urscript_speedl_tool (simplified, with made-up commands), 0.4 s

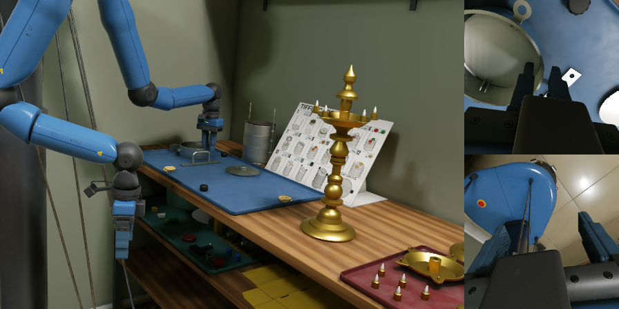R -225 509 1050, 0 100 0, 11 0 -99, 94. L -60 418 1781, 0 100 0, 86 0 -51, 22. Base. Camera 1308, 2 24 97, 100 -8 0

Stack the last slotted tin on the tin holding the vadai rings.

right: speedl(in_tool([0.000, 0.000, 0.000, 0.00, 0.00, 0.00]), a=5)
right: rq_move(0)
left: speedl(in_tool([0.001, -0.001, 0.013, 0.00, 0.00, 0.00]), a=5)
left: rq_move(195)
set_base([0.000, 0.000, 0.000])
